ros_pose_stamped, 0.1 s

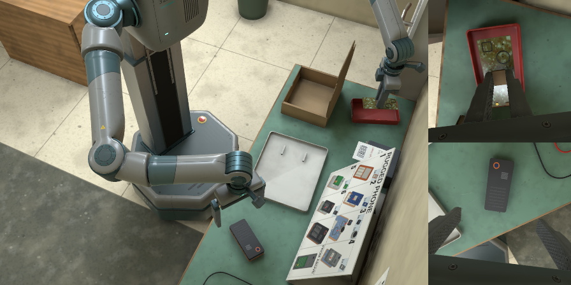R 670 -261 154, 0 0 -100, -24 -97 0, 128. L 679 446 80, 0 0 -100, 68 -73 0, 21. Camera 1106 -685 1428, -44 35 -83, 67 74 -4
right_pose: {position: {x: 0.6703, y: -0.2615, z: 0.1540}, orientation: {x: 0.992, y: -0.123, z: 0.000, w: 0.001}}
right_gripper: {position: 0.1279}
left_pose: {position: {x: 0.6794, y: 0.4461, z: 0.0799}, orientation: {x: -0.930, y: -0.368, z: -0.002, w: 0.000}}
left_gripper: {position: 0.0209}

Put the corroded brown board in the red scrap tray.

right_pose: {position: {x: 0.6700, y: -0.2616, z: 0.1542}, orientation: {x: 0.992, y: -0.123, z: 0.000, w: 0.001}}
right_gripper: {position: 0.1280}
left_pose: {position: {x: 0.6792, y: 0.4450, z: 0.0507}, orientation: {x: -0.930, y: -0.368, z: 0.003, w: -0.002}}
left_gripper: {position: 0.0160}
